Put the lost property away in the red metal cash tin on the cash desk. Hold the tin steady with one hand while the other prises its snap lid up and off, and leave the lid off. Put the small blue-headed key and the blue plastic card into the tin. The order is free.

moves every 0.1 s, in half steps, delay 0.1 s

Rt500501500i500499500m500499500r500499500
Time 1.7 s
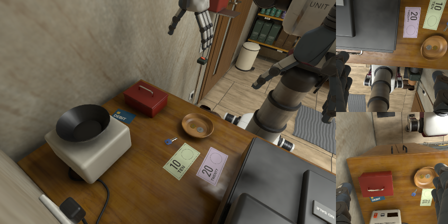C545 R523561406500600500582500443126t500425645i523574647m500574647r477574647e584453390 L575558326500600500418500557126t500576645i523426647m500426647r477426647e650479310

R490508493500512500500t500509500i500491500m500491500r500491500 L491510510502508507500
R473518484500532500500t500512500i500488500m500488500r500488500 L478526525504520516500
R460530474500550500500t500511499i500489499m500489499r500489499 L462544539505532524500
R449538469500560500500t500508499i500490499m500490499r500490499 L448558552507544535500
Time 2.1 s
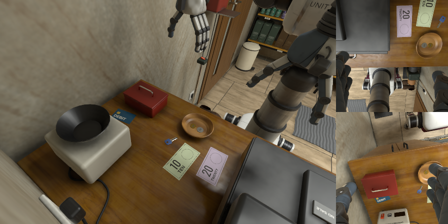C545 R519564403500600500568500427108t500436645i523562647m500562647r477562647e579458385 L570563331490599503426491567126t500576645i523426647m500426647r477426647e649483308

R445542466500566500500t500507500i500489500m500489500r500489500 L444564559505548541500
R447544466499568502500t500506500i500488500m500488500r500488500e453554460 L443566561501548542500
R449546467499568502500t500507500i500488500m500488500r500488500e456554465 L443566561498548545500
R449548469499568502500t500507500i500488500m500488500r500488500e457558467 L443568561495546546500
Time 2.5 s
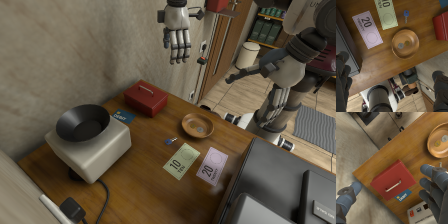C545 R507574396501600501525501403088t500443645i523548647m500548647r477548647e569470375 L557577344463592512460473588126t500576645i523426647m500426647r477426647e645492305

R451548469499566502500t500508499i500488500m500488500r500488500 L444568559493544548500
R452550470498566501500t500509499i500488500m500488500r500488500 L444570557489542547500
R458552473498564501500t500510500i500488500m500488500r500488500 L448570558487540546500e463590500
R461556476499564502500t500511500i500488500m500488500r500488500 L448570558484538548500e479644477
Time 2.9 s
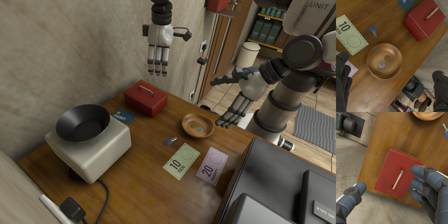C545 R497585389501600500476500403065t500452645i523534647m500534647r477534647e561484369 L545592356440577520499474597126t500576645i523426647m500426647r477426647e636504307

R471552479499558502500t500511500i500488500m500488500r500488500e482532489 L445570553484534549500e492678477
R481544486499546502500t500511500i500488500m500488500r500488500e480540490 L443572546481532551500
R488530497498530499500t500512500i500495500m500495500r500495500 L451568540480526546500
R496514499t500512500i500495500m500495500r500495500 L465554527484518535500
